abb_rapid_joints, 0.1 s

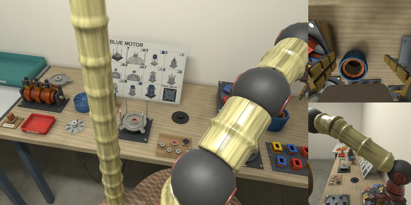R joints 11 58 12 45 0 64 -32, 831 -147 930, 0 0 -100, 37 -93 0, 130. Torso joints 264. Base. Camera -227 -27 1614, 65 37 -66, 52 -85 4
MoveAbsJ [10.5,58.0,11.8,45.4,0.2,64.2,-32.3], vmax, fine, tool0;
g_MoveTo 130.3;
Set_torso [263.7];
Set_base [0.0,0.0,0.0];

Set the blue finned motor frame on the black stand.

MoveAbsJ [10.7,55.2,13.5,48.6,0.2,62.1,-36.5], vmax, fine, tool0;
